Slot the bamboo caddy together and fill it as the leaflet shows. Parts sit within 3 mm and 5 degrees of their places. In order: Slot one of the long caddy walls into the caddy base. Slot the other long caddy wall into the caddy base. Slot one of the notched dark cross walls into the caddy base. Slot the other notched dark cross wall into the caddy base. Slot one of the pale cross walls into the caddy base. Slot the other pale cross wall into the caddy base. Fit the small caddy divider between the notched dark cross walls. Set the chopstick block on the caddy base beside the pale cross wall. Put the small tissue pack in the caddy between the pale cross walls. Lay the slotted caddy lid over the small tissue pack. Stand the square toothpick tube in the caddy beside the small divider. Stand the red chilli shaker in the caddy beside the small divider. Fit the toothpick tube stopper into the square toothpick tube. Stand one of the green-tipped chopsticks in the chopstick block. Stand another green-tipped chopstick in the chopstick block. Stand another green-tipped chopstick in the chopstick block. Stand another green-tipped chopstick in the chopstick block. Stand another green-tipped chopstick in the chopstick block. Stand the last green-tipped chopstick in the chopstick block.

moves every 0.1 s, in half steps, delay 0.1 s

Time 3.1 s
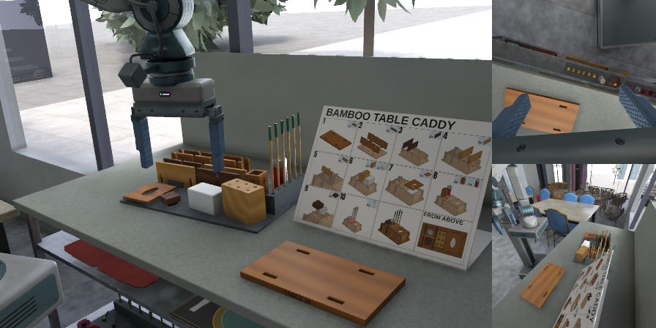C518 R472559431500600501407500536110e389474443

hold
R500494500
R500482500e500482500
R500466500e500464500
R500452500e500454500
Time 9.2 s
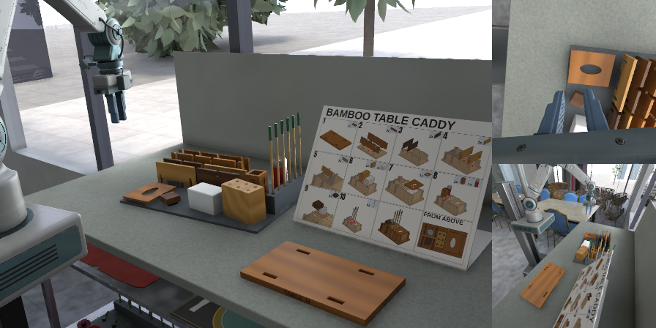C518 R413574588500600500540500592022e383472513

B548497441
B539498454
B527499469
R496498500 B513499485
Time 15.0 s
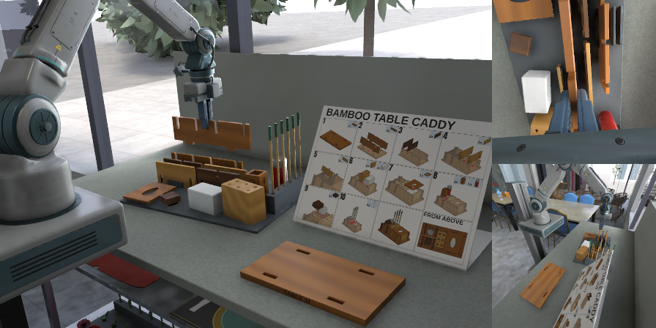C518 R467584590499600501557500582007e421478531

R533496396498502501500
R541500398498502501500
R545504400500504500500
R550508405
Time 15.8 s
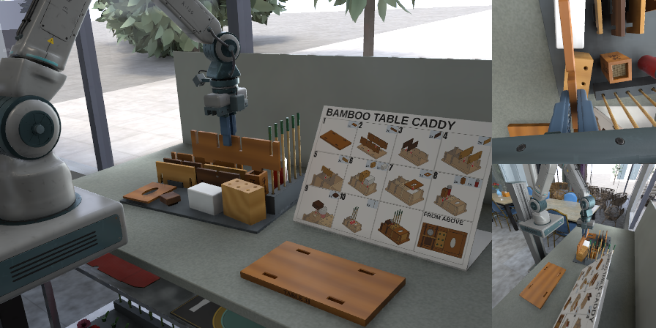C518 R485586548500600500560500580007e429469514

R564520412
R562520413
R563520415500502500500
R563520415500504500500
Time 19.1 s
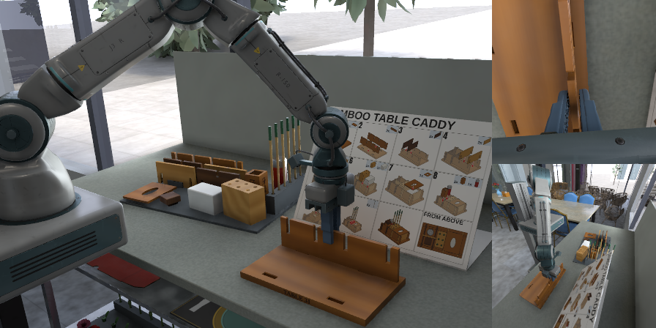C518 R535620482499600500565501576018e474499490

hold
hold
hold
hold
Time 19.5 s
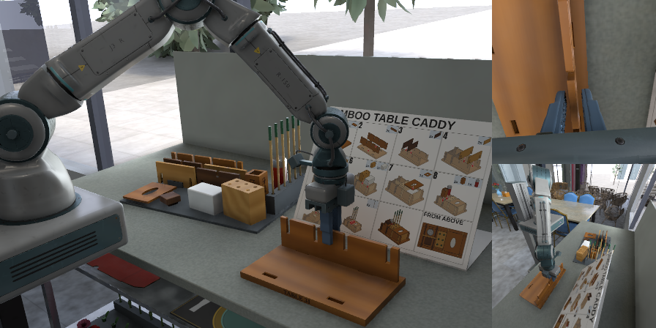C518 R536620482499600500565501576018e474499490

hold
hold
R500496500
R500478500
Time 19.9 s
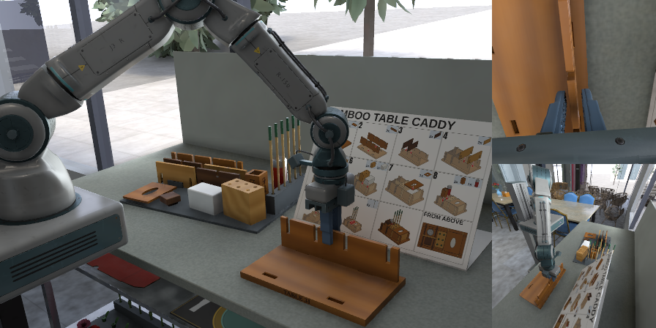C518 R536620482499600500565501576018e474499490

R497460502
R484448512
R468448529
R445466552500498500500
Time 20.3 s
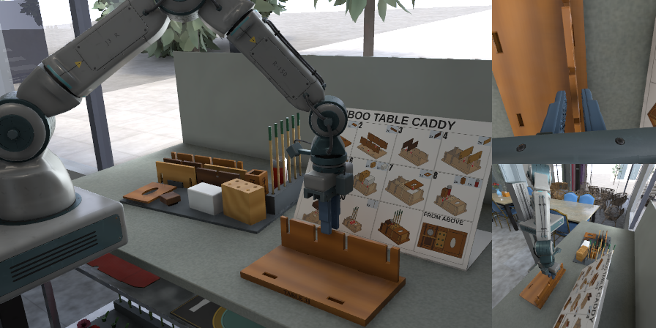C518 R534613483500600500565500576018e470494490

R426486568
R417496576500498500500
R415498577500496500500
R415498577
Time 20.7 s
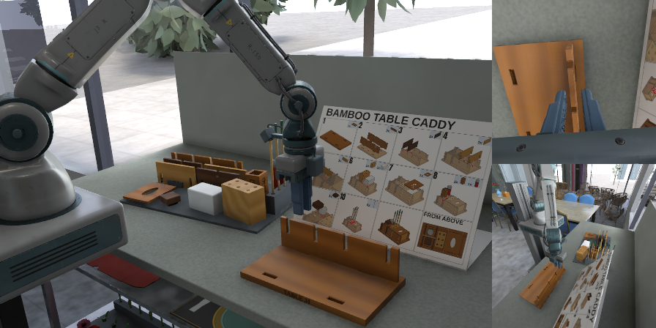C518 R520608496500600500564500576018e461485497

R415498577500498500500
R417498578501498502500e453474531
R419496579501496502500
R422496580
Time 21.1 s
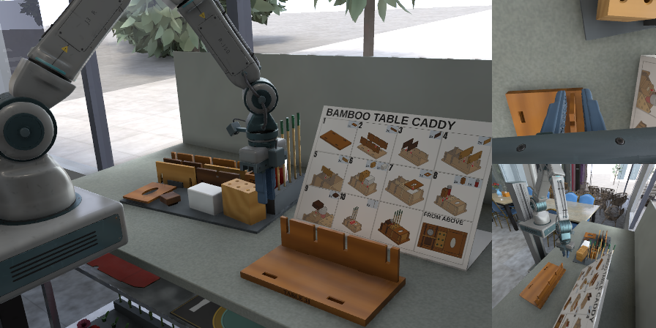C518 R502608513500600500563500578018e450478505

R425498585500498500500
R430498589500498500500
R436496592
R441496596500498500500
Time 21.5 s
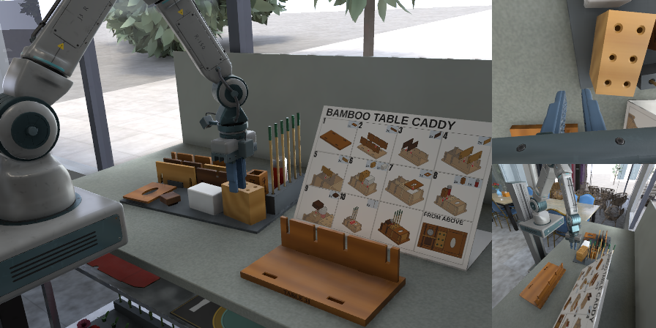C518 R486607531500600500561500579018e440475514

R446498600500496500500
R450498603501496502500
R455498604
R464498606502498499500
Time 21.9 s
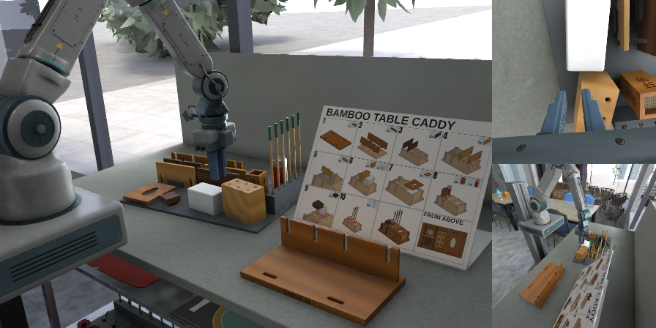C518 R474606552499600499559501580018e430477525

R467498608502496499500
R471498611
R476498611500498500503
R478498611500496500500
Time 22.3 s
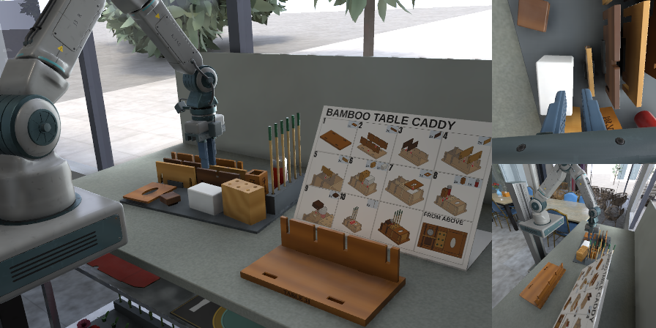C518 R467606575500600500558500581018e423482535

R478496611
R477496612
R477498609502498499500
R478502602
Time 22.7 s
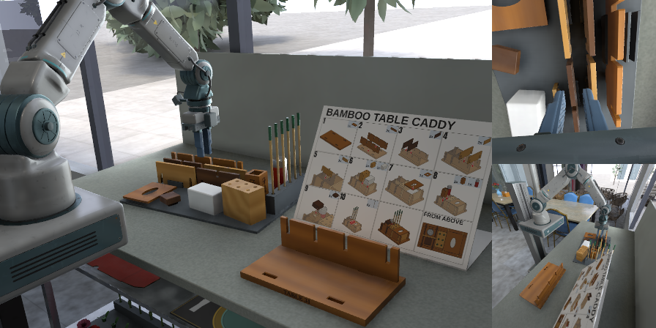C518 R462605599499600499557501582021e419491545

R481506589
R489516556501498502500
R495526526
R500520507
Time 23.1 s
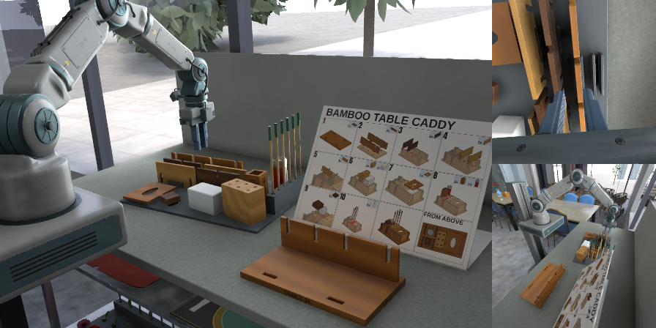C518 R457607617499600499555501583021e417502553

R500508500502500499500
hold
hold
hold
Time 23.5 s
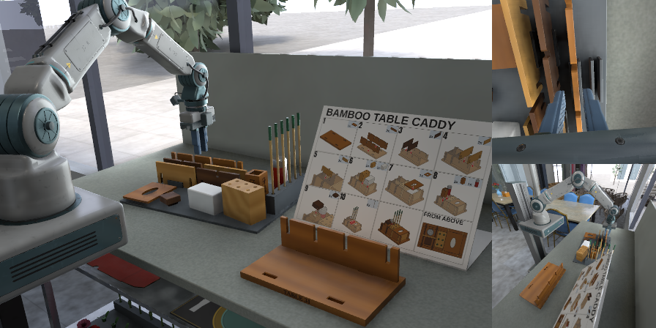C518 R457609618499600500555500583021e418504554

R500500500
R501506502
R504518502
R504530502502500499500
R503532501
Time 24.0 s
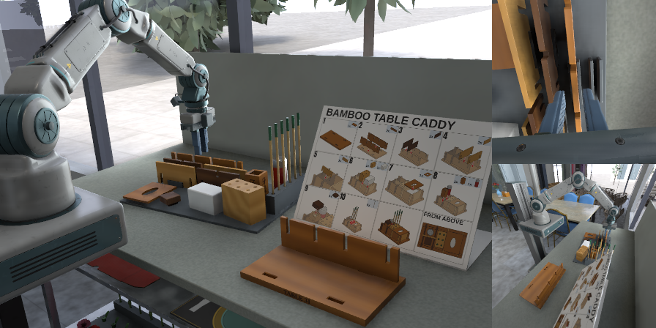C518 R458611618499600500555500583021e418505555

R500532500
R500528500
R500520500
R500510500
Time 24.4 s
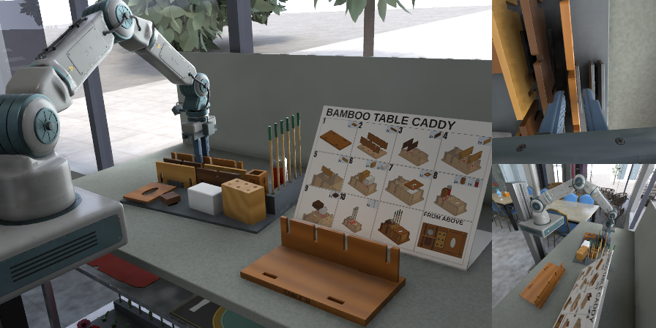C518 R458618618500600501555500583021e419509556

hold
hold
R499500498500500500479
hold
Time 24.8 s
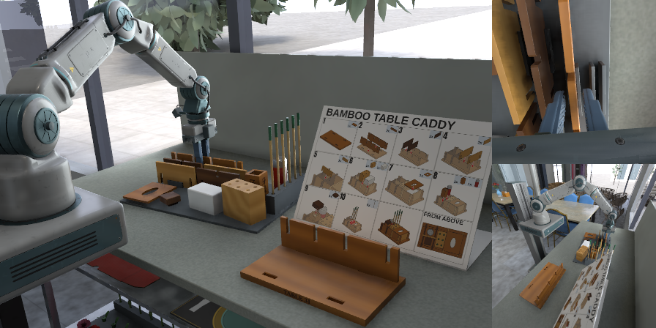C518 R458619618500600501555499583021e419510557

hold
hold
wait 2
R500484500
R500466500
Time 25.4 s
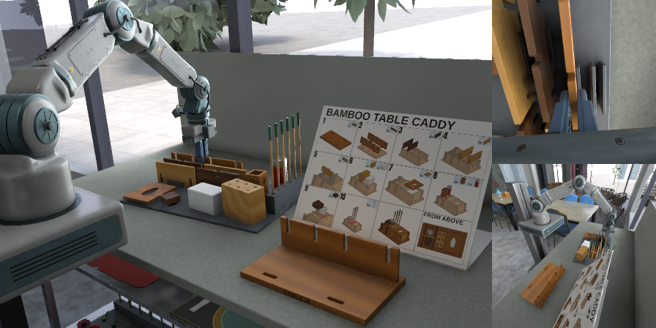C518 R458619618500600501555500583007e419510557

R502452499
R501444495
R500428481
R500418461
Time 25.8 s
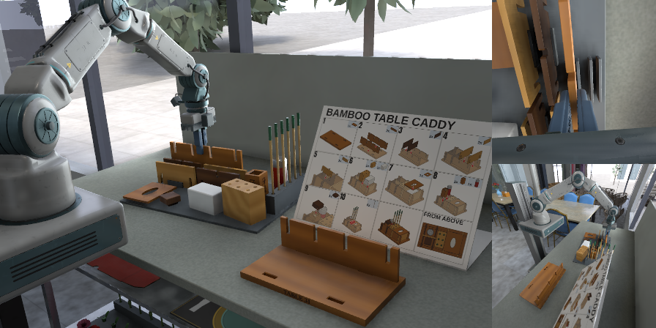C518 R458609617500600501555499583007e418504554

R500426434
R498442412498502501500
R498458401498504501500
R500470392
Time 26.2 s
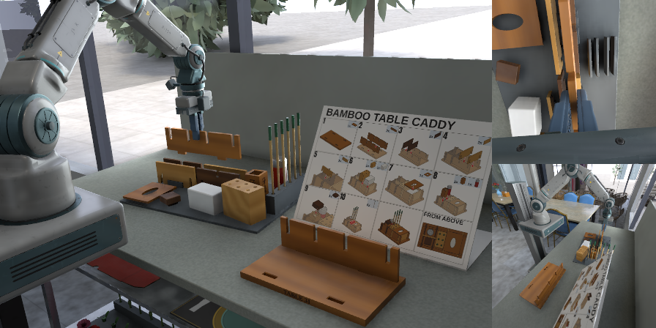C518 R458594602500600501556499583007e415488544

R504478390
R509482392498502501500
R514484391498504501500
R519488393
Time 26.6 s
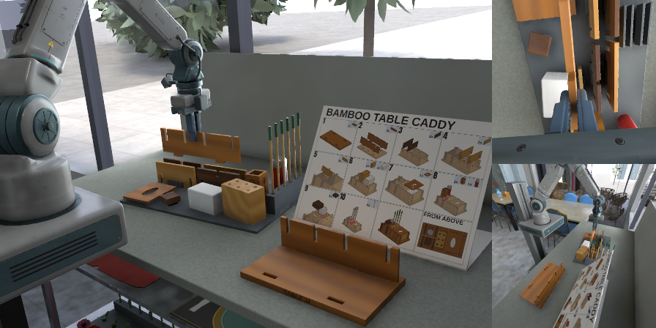C518 R459590579500600501557500582007e414475531

R524492392500502500500
R529496394500502500500
R533500396498504501500
R538502397
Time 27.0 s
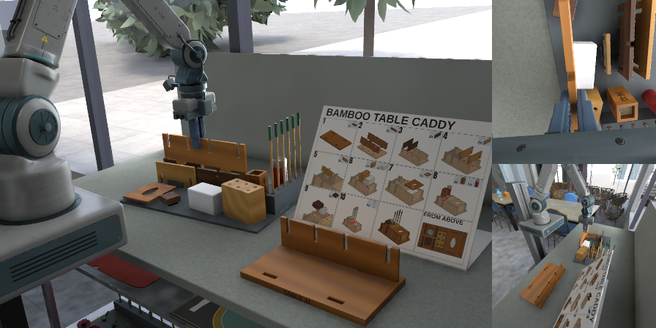C518 R465588557500600501559499581007e416467519

R542506400
R545510400500502500500
R549514403500504500500
R553516405
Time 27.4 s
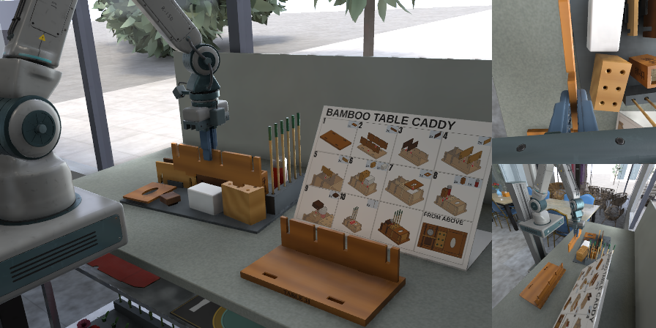C518 R474590535499600501560500580007e422465510

R555516406
R555516406497502499500
R555516406
R554518407500504500500
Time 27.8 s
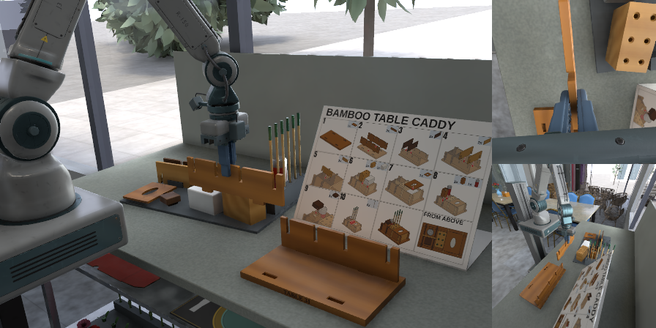C518 R485594515499600500561500579007e431466504

R554518407
R554516407
R554516407499502498500
R554516407
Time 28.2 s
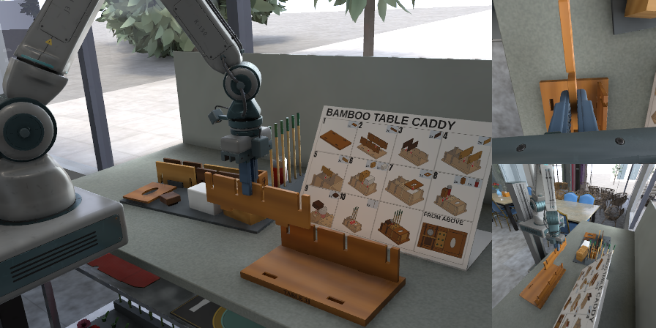C518 R497598495499600501563500578007e442469497

R554518407498502501500
R555516406498504501500
R555518406
R551520411
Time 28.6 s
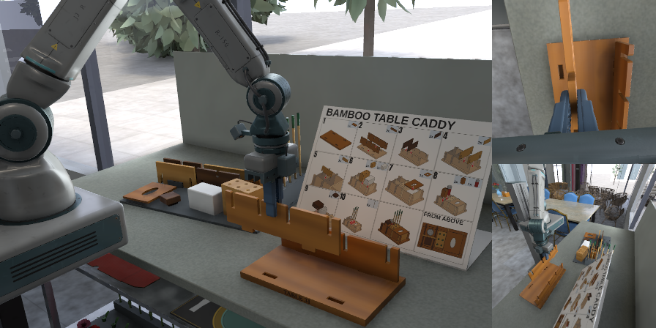C518 R509602475499600500564500576007e453475489

R542536426499502498500
R530550449
R515552475
R505540492
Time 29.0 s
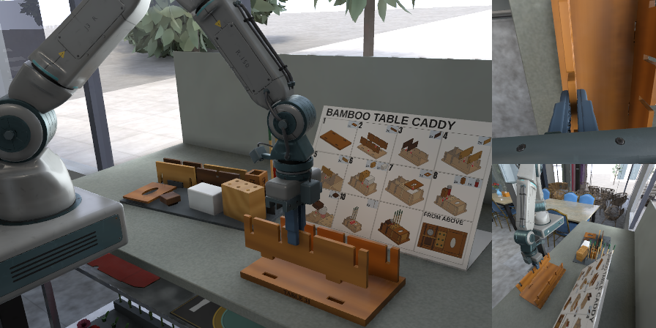C518 R517610461499600500565500576007e463483481

R500520500
R500506500
hold
hold
R496508498501500502505
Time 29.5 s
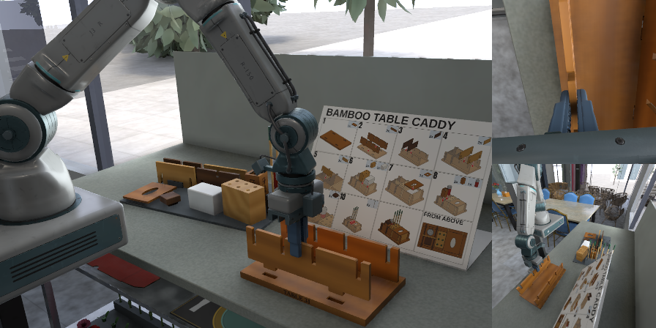C518 R517614460500600500565500576007e466487480

R493516497
R495520499502500499500
R498516501
R500516500
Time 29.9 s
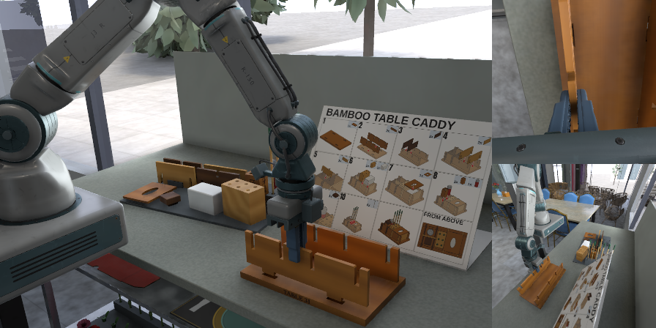C518 R516617460499600501565500576007e467488479

R500516500
R498512501
hold
R498502501
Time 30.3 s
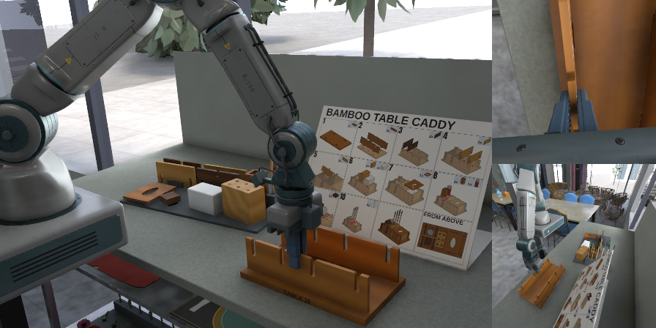C518 R517620460500600501565499576007e469490478

hold
R498502501501500502511
hold
R500500500
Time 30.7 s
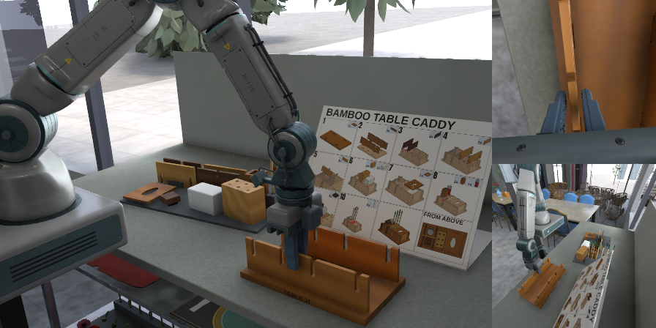C518 R516620460500600501565499576018e469490478

hold
hold
R500498500
hold
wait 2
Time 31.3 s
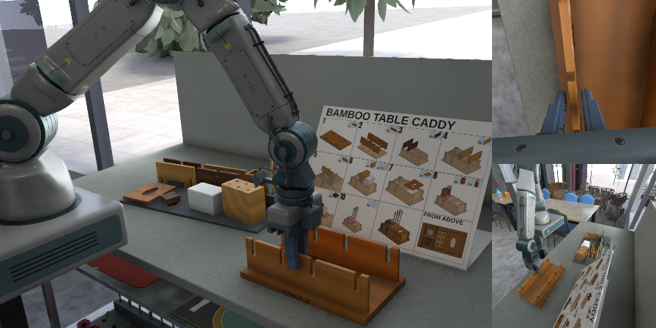C518 R516620460500600501565499576018e469490478

R500480500
R499460503
R493446516
R485448533
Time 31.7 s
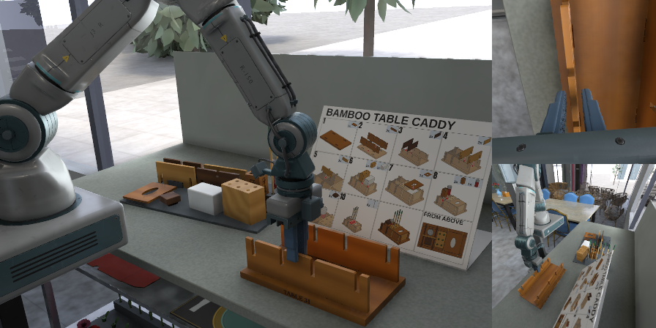C518 R516615461500600501565499576018e467487479

R470466563
R457486584500498500500
R451498597
R452498599500498500500
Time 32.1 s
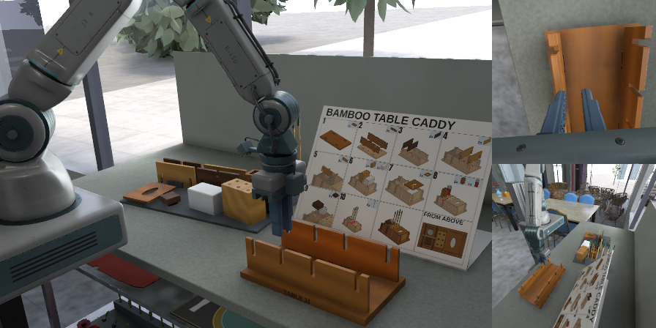C518 R509608475500600501565499576018e459480486

R452498599498496501500
R451498597
R451500597500498500500
R453498596
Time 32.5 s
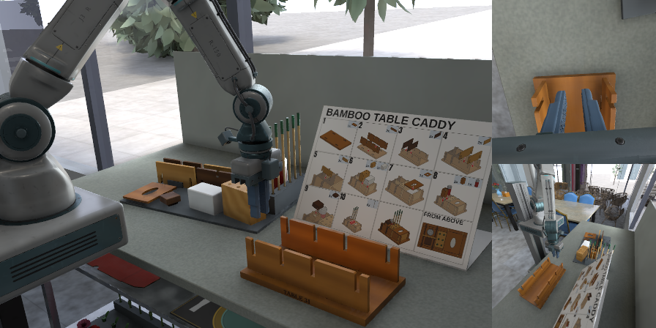C518 R499608496499600500563500577018e451476498

R454498598500498500500
R452498599501498502500
R452498599501496502500
R452498599
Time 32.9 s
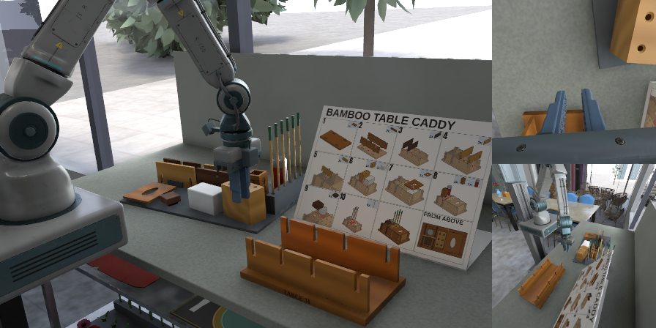C518 R489608517499600500562500578018e443475509

R452498599502498499500
R452498599502498499500
R454498598
R454498598500498500503
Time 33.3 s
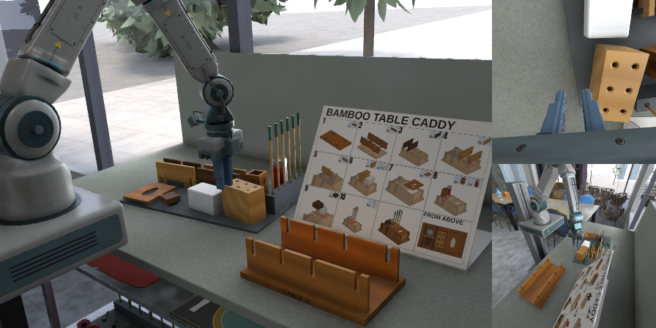C518 R478607538499600501561500579018e434475519

R454500598500496500500
R454498598
R454498598500498500500
R451498597
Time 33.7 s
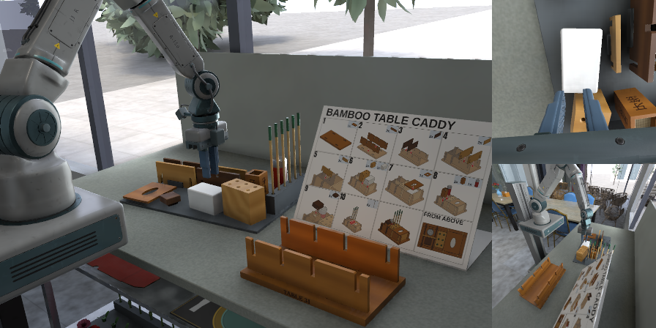C518 R468607559499600500559500581021e425478529

R452498599500498500500
R452498599
R454498598503498501500
R451500597503496501500
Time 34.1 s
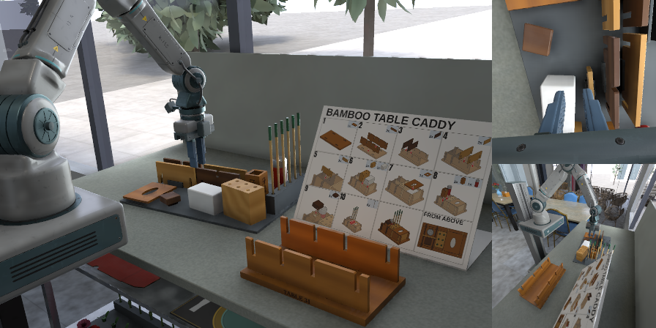C518 R458607580499600500558501581021e416482538

R452498599
R452498599500498500500
R452498599500498500500
R454500598
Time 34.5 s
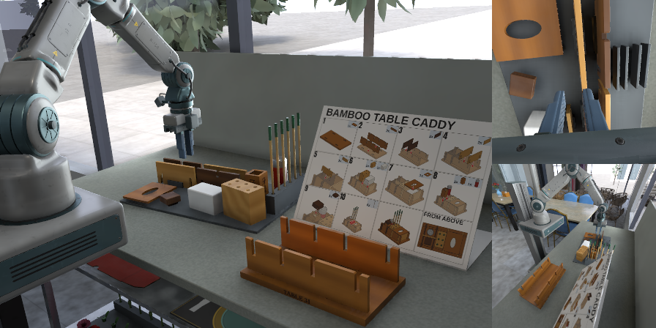C518 R447606601499600500557501582021e409489547

R458502589500498500500
R466506575
R477518547
R492526521
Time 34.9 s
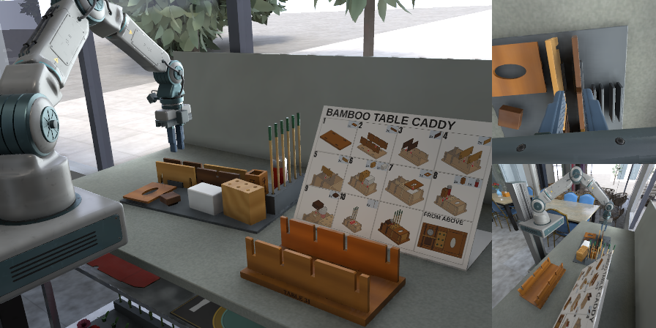C518 R439607619499600499556501583021e404499554

R499520505
hold
hold
hold
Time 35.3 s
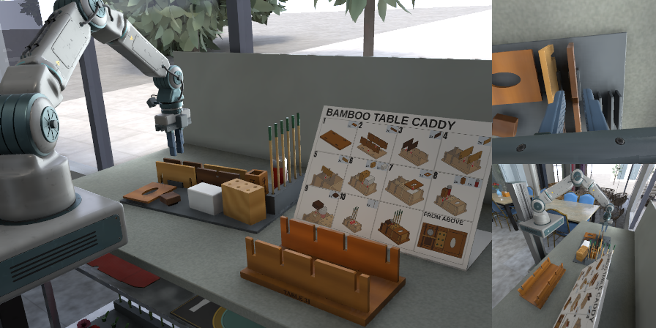C518 R438611620499600500556501583021e404502556

R500514500502498499500
R500528500
R500534500502498499500
R500534500
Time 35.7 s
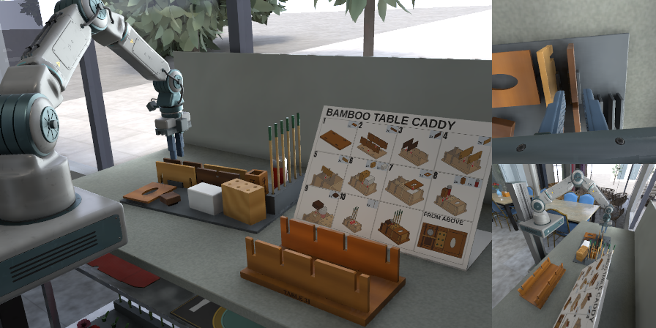C518 R438614620499600501555500584021e404504557

R502530499
R502526499
R500516500
hold
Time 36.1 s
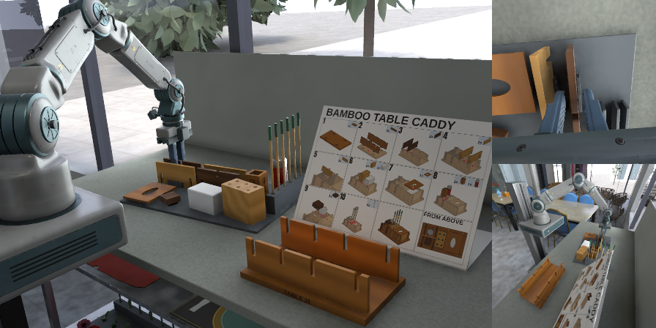C518 R438621620499600501555500584021e405507559

hold
R502498499500500500479
R502500499
hold
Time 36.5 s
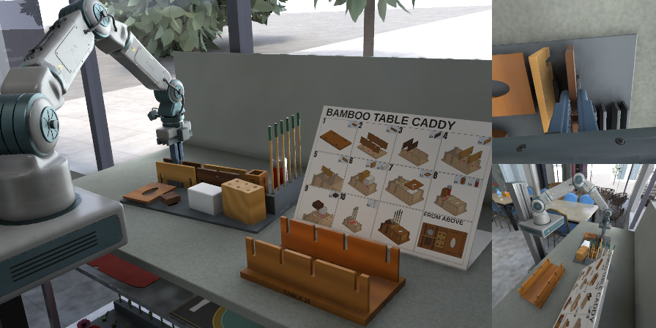C518 R438621620499600501555500584007e405508559

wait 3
R500484500
R500466500
R500450500
R499440498
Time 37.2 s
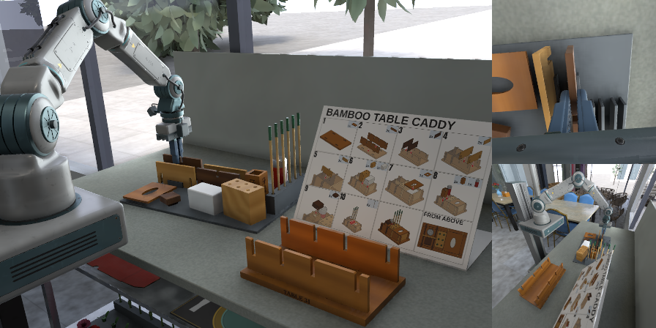C518 R438616620499600501555500584007e404506558

R500422493
R501410478500498500500
R507420449500488500500
R512440423498478501500
